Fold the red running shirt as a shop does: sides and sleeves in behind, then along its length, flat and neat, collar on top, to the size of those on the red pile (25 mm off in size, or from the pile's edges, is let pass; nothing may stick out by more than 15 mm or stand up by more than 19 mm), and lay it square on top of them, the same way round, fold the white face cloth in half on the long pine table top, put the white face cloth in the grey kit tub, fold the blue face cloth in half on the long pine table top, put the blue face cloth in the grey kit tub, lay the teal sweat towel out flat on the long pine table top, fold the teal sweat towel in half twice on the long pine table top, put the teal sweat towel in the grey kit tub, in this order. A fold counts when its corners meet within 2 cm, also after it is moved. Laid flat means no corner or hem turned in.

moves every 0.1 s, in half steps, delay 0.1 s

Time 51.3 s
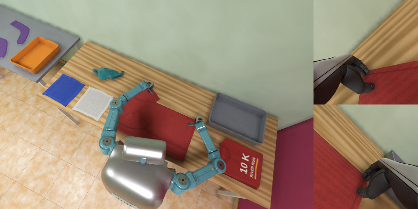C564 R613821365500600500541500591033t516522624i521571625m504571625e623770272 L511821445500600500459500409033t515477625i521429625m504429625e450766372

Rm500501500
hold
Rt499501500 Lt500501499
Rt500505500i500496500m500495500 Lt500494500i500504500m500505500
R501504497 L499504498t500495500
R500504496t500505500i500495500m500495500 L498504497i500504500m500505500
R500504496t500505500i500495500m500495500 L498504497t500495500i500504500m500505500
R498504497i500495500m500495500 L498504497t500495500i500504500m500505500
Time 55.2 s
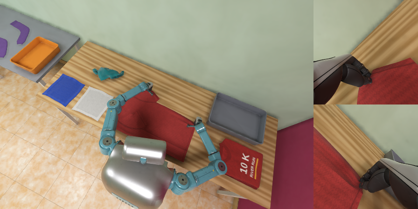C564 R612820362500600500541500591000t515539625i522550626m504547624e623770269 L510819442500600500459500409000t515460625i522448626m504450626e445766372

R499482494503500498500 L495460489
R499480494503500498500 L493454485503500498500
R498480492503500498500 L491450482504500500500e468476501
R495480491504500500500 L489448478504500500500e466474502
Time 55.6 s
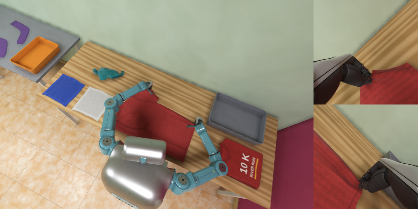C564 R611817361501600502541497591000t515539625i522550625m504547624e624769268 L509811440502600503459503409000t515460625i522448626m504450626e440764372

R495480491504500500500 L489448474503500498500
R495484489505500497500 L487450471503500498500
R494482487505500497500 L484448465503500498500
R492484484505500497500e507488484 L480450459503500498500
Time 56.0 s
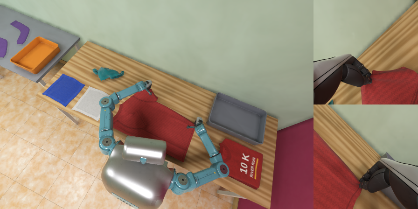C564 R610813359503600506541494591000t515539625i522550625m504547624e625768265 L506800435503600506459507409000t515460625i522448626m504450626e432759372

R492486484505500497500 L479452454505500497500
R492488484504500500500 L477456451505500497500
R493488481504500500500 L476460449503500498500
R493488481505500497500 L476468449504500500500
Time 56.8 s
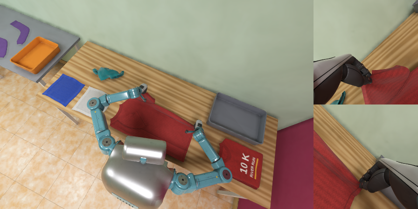C564 R607807352506599514541485590000t515539625i522550625m504547624e628765258 L497784415507599515460516410000t515460625i522448626m504450626e414755367

R492496484505500497500 L480488451503500498500e469492484
R494498487503500498500 L483494461502500499500e476496487
R495500489503500498500 L487498471502500499500
R498498492 L490498480502500499500
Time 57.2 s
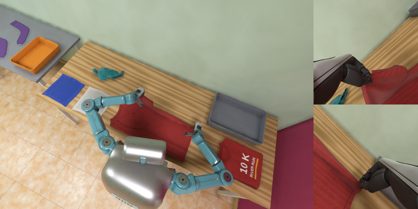C564 R606806349508598517541481589000t515538625i522550625m504547624e628765254 L493781406508598518459520411000t515460625i522448626m504450626e407753363

R499500494 L494498487
L497500495
R500500500
hold
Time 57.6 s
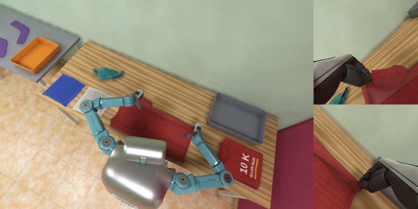C564 R605806348509598519541479589000t515538625i522550625m504547624e628765253 L491781402509598519459521411000t515460625i522448626m504450626e405753362

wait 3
B499500500
R502500503 L501500502 B498500500
R503500505 L503500505 B497500500
R504500507 L504500507 B496500500
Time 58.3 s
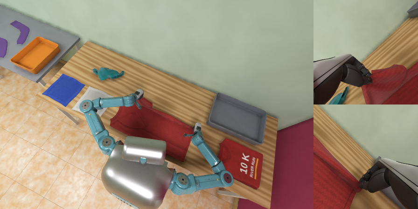C564 R605806347509598519541479589000t515538625i522550625m504547624e628765253 L491781402509598519459521411000t515460625i522448626m504450626e405753361

R503500510 L505500509 B495500500
R505500511 L506498510 B494500500
R506500513 L507498512 B493500500
R507500515 L508500516 B492500500
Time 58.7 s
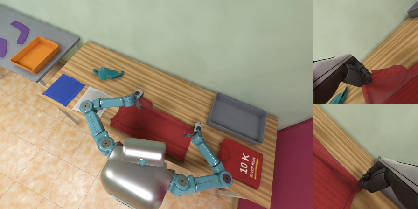C564 R605806347509598519541480589000t515538625i522550625m504547624e627765252 L491781402509598518459520411000t515460625i522448626m504450626e405753360

R508500516 L509500518 B491500500
R511500519 L509500518 B490500500
R511500522 L510500520 B489500500
R511500522 L511500522 B488500500
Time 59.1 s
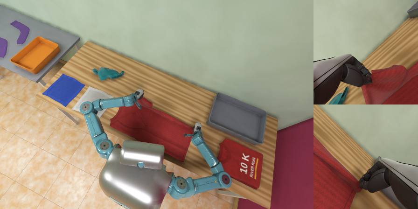C564 R605806348509598519541480589000t515538625i522550625m504547624e625766251 L491781402509598518459520411000t515460625i522448626m504450626e406753358

R512500523 L512500523 B488501500
R513500525 L513500525 B487501500
R514500527 L512500528 B486500500
R514498527502500499500 L514500527502500499500 B485500500
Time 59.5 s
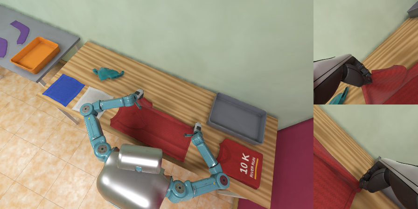C564 R605806348509598518541480589000t515538625i522550625m504547624e621767250 L491781402509598518459520411000t515460625i522448626m504450626e407754355

R514498527 L514498527 B485500500
R513500529e496494521 L513500529 B484500500
R514500531 L516500530 B484500500
R516500530 L516500530 B484500500
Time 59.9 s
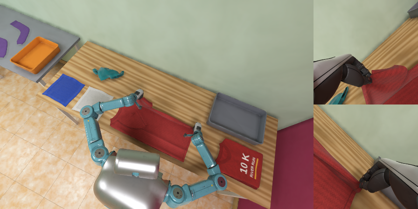C564 R605806348509598519540479589000t515538625i522550625m504547624e618767248 L491781402509598519460521411000t515460625i522448626m504450626e408754351

R516500530 L514500531e521496508 B483500500
R517500532 L515500533e524492509 B483500500
R516498530 L516498530 B483500500
R517500532 L517500532 B483501500
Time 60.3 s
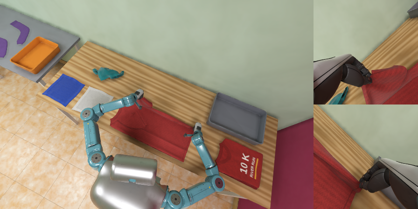C564 R605806348509598519541479589000t515538625i522550625m504547624e613766246 L491781402509598519459521411000t515460625i522448626m504450626e409754346

R515502533 L517502532 B483501500
R514500531 L514500531 B483500500
R516500530 L516498530 B483500500
R516498530 L516498530 B484500499
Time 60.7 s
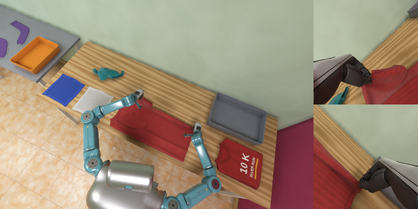C564 R605806348509598519540479589000t515538625i522550625m504547624e607766245 L491781402509598519460521411000t515460625i522448626m504450626e411754341

R514498531 L513500529 B485500499
R513500529 L513500529 B485500500
R514500527 L515498528 B485500500
R513500525 L514498527 B485500500
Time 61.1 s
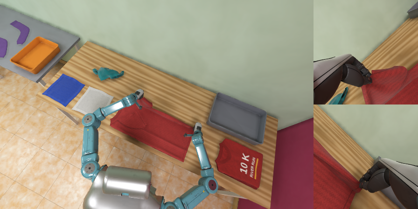C564 R605806348509598519541479589000t515538625i522550625m504547624e602766244 L492781402509598519459521411000t515460625i522448626m504450626e414753336

R514500527 L513500525 B486500500
R513500525 L512500523 B487500500
R512498523 L512500523 B488500500
R512500521 L511500522 B489501500
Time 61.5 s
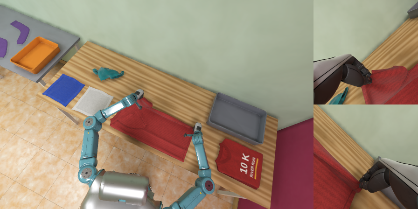C564 R605806348509598519541479589000t515538625i522550625m504547624e596766244 L492781402509598519459521411000t515460625i522448626m504450626e417753332

R510500520 L510500520 B490501500
R509500518 L509502518 B490500500
R508500516 L509500515 B491500500
R507500512 L507498512 B492500500
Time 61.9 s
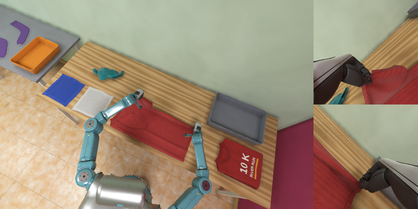C564 R605806348509598519541479589000t515538625i522550625m504547624e592765244 L491781402509598519459521411000t515460625i522448626m504450626e420753328

R506500513 L505500511 B494500500
R506500510 L505502511 B495500500
R504500507 L505500509 B496500500
R503500505 L501500506 B497500500
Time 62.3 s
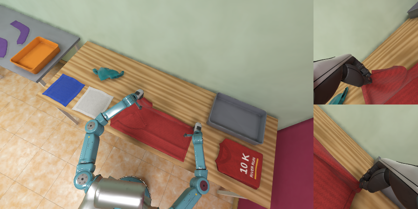C564 R605806348509598519541479589000t515538625i522550625m504547624e588765244 L492781402509598519459521411000t515460625i522448626m504450626e422752326

L502498503 B498500500
hold
hold
R500500500
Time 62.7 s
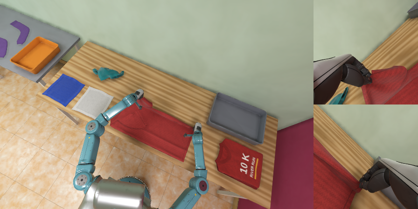C564 R605806347509598519541479589000t515538625i522550625m504547624e587764244 L492781402509598519459521411000t515460625i522448626m504450626e422752325

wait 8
R499500498 L497500495
R497500495502500499500 L495500489502500499500
R497500490503500498500 L489500478503500498500
R496502486505500497500 L486502469504500500500
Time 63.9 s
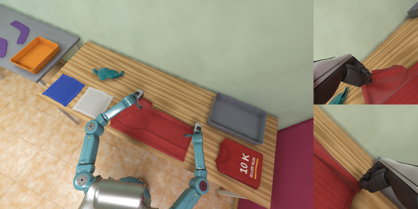C564 R605806347509598519541479589000t515538625i522550625m504547624e588765243 L491781401509598519459522411000t515460625i522448626m504450626e421752325

R491502482506500499500 L481506460506500499500
R491504477506500499500 L478508452507500496500
R489504478508500498500 L476508449507500496500
R489504478507500496500 L477510451506500499500
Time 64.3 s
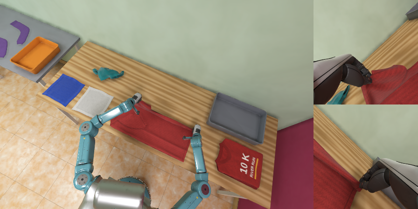C564 R604807344511597523540474588000t515538625i522550625m504547624e591767238 L488782393511596524460527412000t515460625i522448626m504450626e410755324

R492506479507500496500 L478512452506500499500
R492506479508500498500 L479514454507500496500
R490508480508500498500 L477520455507500496500e453510484
R490510480508500498500 L479526454507500496500
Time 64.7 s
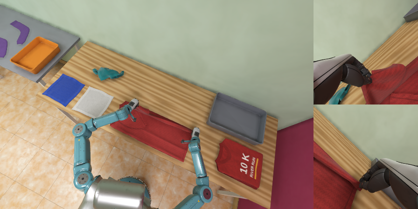C564 R602808339513595529540468586000t515538625i522549625m504547624e594770232 L483784383513595529461532414000t515460625i522448626m504450626e400759321

R491512482507500496500 L480532456506500499500
R491512482507500496500 L480538456506500499500
R492512484507500496500 L482536462505500497500
R494512487506500499500 L485530472505500497500
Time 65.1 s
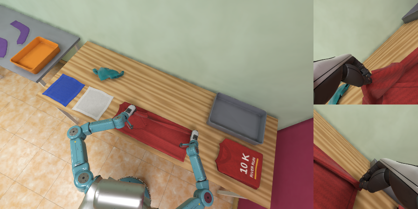C564 R600810336516593534539463584000t515538625i522549625m504547624e595773226 L479790374515593534462538416000t515460625i522448626m504450626e391762317

R497508490 L490522480
R497504495502500499500 L494514487
R499502498 L497508495500500500500
hold
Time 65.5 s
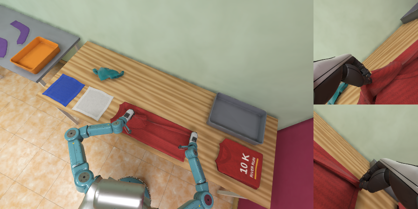C564 R599811334517591537538460583000t515538625i522549625m504547624e596775224 L476795369517592537462540417000t515460625i522448626m504450626e387765314

hold
hold
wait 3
L499502498
R499500498 L497508495
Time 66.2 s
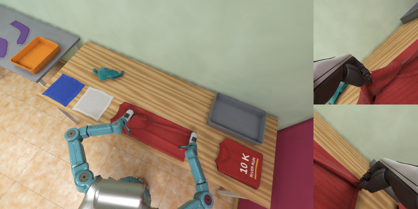C564 R599812334517591537538459583000t515538625i522549625m504547624e596775224 L476796369517592537462540417000t515460625i522448626m504450626e387765314

R498502497 L493516488
R499506494 L491524485
R499506494 L490530483
R499506494 L490532483
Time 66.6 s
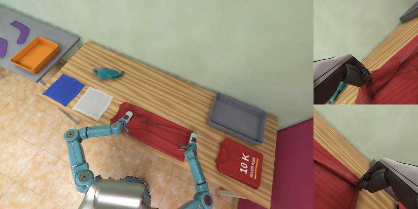C564 R599812333517591537538460583000t515538625i522549625m504547624e596776223 L475799366517591537462540417000t515460625i522448626m504450626e386766313

R497506495 L490534483
R498508497498500501500 L491534485498500501500
R498508497495500503500e502490503 L492532486495500503500e494502494
R498508497493500504500 L493532488493500504500e496500498
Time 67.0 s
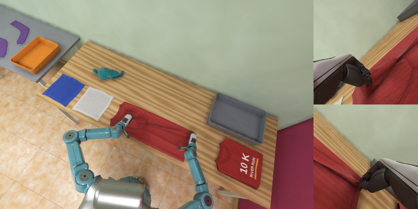C564 R598814332516592536539461583000t515538625i522549625m504547624e596776222 L473806363516592536462539416000t515460625i522448626m504450626e383768311

R498506497495500503500 L495530491494500501500e499502498
R498510497494500501500 L495530491494500501500
R499508498 L497522495
R499504498498500501500 L498514497497500502500
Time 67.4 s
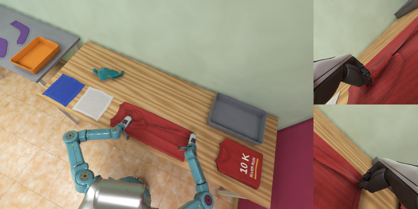C564 R598816331515594532539465585000t515538625i522549625m504547624e596775223 L472813361515594532461535415000t515460625i522448626m504450626e383769310

R499502498498500501500 L499506498
hold
hold
L500500500
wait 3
R501498502
hold
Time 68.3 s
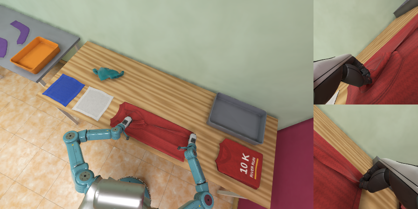C564 R597816331514594531539466585000t515538625i522549625m504547624e596775223 L471814361514594531461534414000t515460625i522448626m504450626e383769310

hold
hold
Rt503526488i497484492m501496497 Lt503473488i497517492m500509495
Rt501509496i499502500m500509501 Lt501491495i499499499m500495498
Rt500487500i500518501m500521502 Lt500514499i498484500m500483500
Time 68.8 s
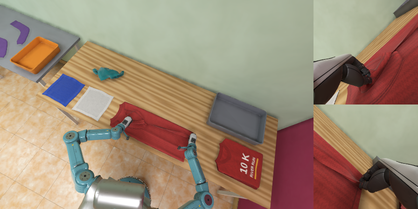C564 R598816331514594531539466585000t516539625i523550626m504548624e596775223 L471814361514594531461534414000t515459625i524449626m503451626e383769310

Rt499478500i499524500m500524502 Lt500521500i498480500m500480500
Rt500476500i499520499m500518500 Lt500525501i498479499m501479500
Rt500488500i499512499m500510500 Lt500514500i499488499m501488499
Rt500497500i499504500 Lt500505500i499495500
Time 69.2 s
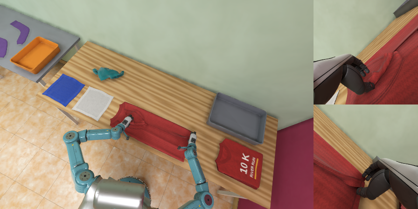C564 R598816331514594531539466585035t515521624i522572626m504571626e596775223 L471814361514594531461534414032t515477624i522430626m503430625e383769310

Ri500501500 Lm500499500
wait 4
L500498500
R500498500498500501500 L500498500498500501500
R500496500495500503500 L501496502495500503500
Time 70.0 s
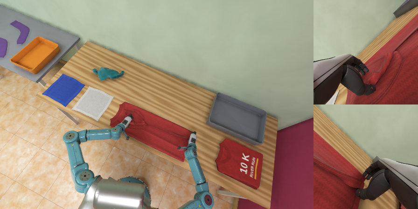C564 R598816331514594531539466585042t515518624i521575625m504575626e596775223 L471814361514594531461534414042t515482624i521425626m504425625e383769310

R501494502489500505500 L501496502490500503500
R502494503487500506500 L501492502487500506500
R501494502487500506500 L501490502487500506500
R503494501487500506500 L502488503488504507500
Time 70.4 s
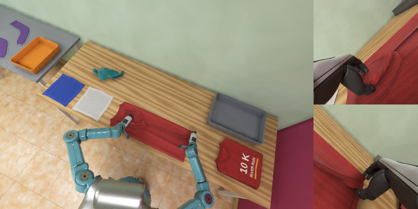C564 R598815331512596525540472587042t515518624i521575625m504575626e596772226 L471813361511596525460527412042t515482624i521425626m504425625e384768311

R501492502487500506500 L502488503488508507500
R504490502487500506500 L503486505488512507500
R503490505487500506500 L507486508485514507500
R503490505488500507500 L509482511487516506500
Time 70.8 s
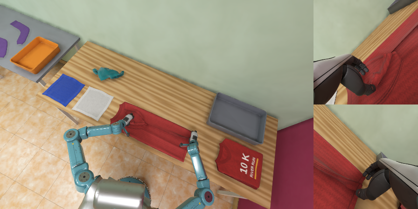C564 R598813331508598516541482589042t515518624i521575625m504575626e595769229 L472811361507598516455517413042t515482624i521425626m504425625e386765313

R505490504488500507500 L510482513488518507500
R505492504489500505500 L508486509490514506500
L506492506
hold
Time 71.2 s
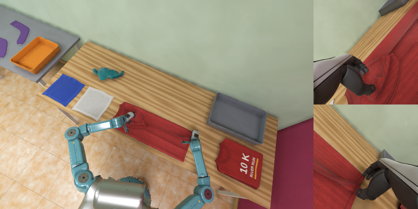C564 R599811332503600507542492591042t515518624i521575625m504575626e594767233 L473807363504600506444507417042t515482624i521425626m504425625e388762315

hold
hold
R500500500498500501500 L501500502500504500500t500505500i500495500m500494500
L503500505500506500500t500506500i500494500m500493500
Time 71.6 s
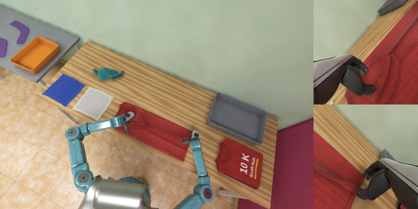C564 R599811332503600506542493591042t515518624i521575625m504575626e594766234 L474807363504600505444507418042t515482624i521424626m504425625e389762316

R501498502495500503500 L506500510498512501500
R502498503491500505500 L511502514498518501500t500503500m500498500
R503498505489500505500 L515502521498526504500
R503498505487500506500 L517502525496532505500
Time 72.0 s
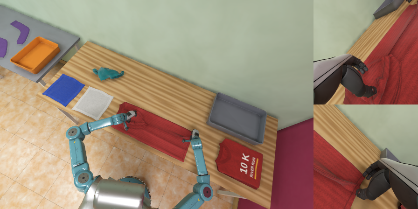C564 R599811332500600501542499591042t515518624i521575625m504575626e593766235 L475807365503600504435505424054t515488624i521419626m504418625e390762316

R503498505484500508500 L517502525496534505500
R503498505484500508500 L517502525498536504500
R502500503484500508500 L515502521497534502500
R501502502485500507500 L514504519498530501500e531496512
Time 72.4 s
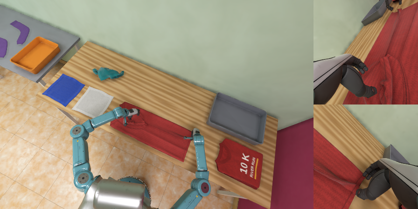C564 R599811332495599490541511590042t515518624i521575625m504575626e590763242 L479808370500600501418501443054t515488624i521419626m504418625e396761319

R501502502487500506500 L514508519500524500500
R501504502487500506500 L513512518501522502500
R501504502487500506500 L512514516501520502500
R499506503487500506500 L508516514500520500500
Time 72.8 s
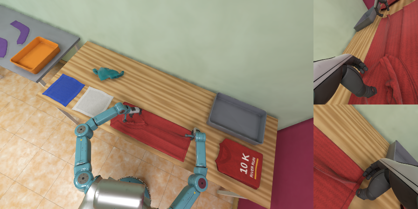C564 R599811332490598480541522589042t515518624i521575625m504575626e585761248 L482809374500600500409500458055t515488624i521419626m504418625e403761321

R500508500490500503500 L503518510500516500500
R500510500494500501500 L502518503500512500500
R499512498497500502500 L500516500
R499512498498500501500 L500518500
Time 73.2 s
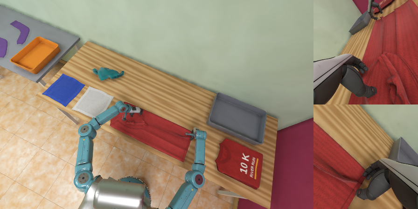C564 R599813332488596474540529587042t515518624i521575625m504575626e580759253 L483813376500600500405500468055t515488624i521419626m504418625e407763322

R500512500 L500518500
R500512500 L500514500
R499510498 L500510500
L500506500
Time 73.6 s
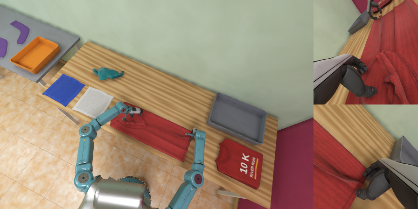C564 R599816332488596473540529587042t515518624i521575625m504575626e579760253 L483816376500600500405500468055t515488624i521419626m504418625e408765321

R501502497 L499502498
R498502497 L497500495
R496500493 L495500489
R494500487 L493500481
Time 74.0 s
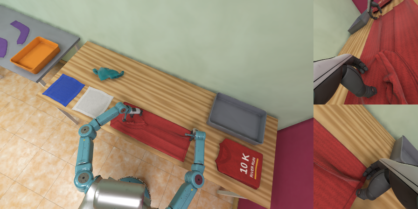C564 R599816331488596473540529587042t515518624i521575625m504575626e580761252 L482817375500600500405500468055t515488624i521419626m504418625e407765321

R492500484e523500477 L490502476
R492500479 L488502472
R489500478 L487500468
R488502477 L486500466
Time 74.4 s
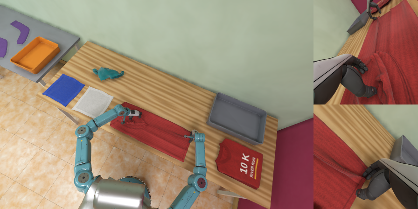C564 R597816328488596474540529587042t515518624i521575625m504575626e585762248 L480817370500600500405500468055t515488624i521419626m504418625e402766320

R488500477 L486500466
R489500474 L485500464
R489502474 L485500464e468492489
R488502477 L486500466e470490490
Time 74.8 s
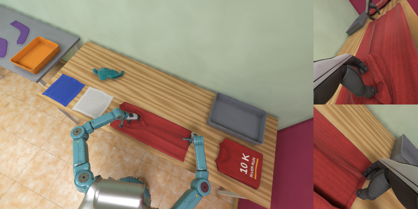C564 R595816323488596474540529587042t515518624i521575625m504575626e589763242 L478817363500600500405500468055t515488624i521419626m504418625e395766318

R488500477 L486500466
R488500477 L486502466
R487500475 L486502466
R488500477 L486500466
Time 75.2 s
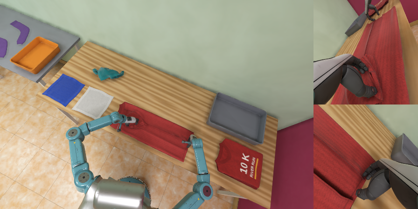C564 R592816318488596474540529587042t515518624i521575625m504575626e593764237 L474817355500600500405500468054t515488624i521419626m504418625e389764315

R491500477 L486500466
R489502478 L487500468
R491502482 L490500476
R493500485 L493500481
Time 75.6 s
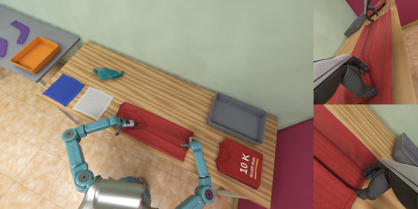C564 R590817313488596474540529587042t515518624i521575625m504575626e595765232 L472817349500600500405500468055t515488624i521419626m504418625e384764313

R497500490 L494500487
R497500495 L497500490
hold
hold
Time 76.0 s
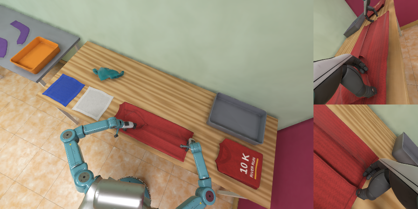C564 R589817311488596474540529587042t515518624i521575625m504575626e596765230 L471817346500600500405500468055t515488624i521419626m504418625e382763311

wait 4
R500496500502500499500 L500496500
R499490498505500497500 L501490502
R496480498510500497500 L502478503
R496472498513500494500 L503468505
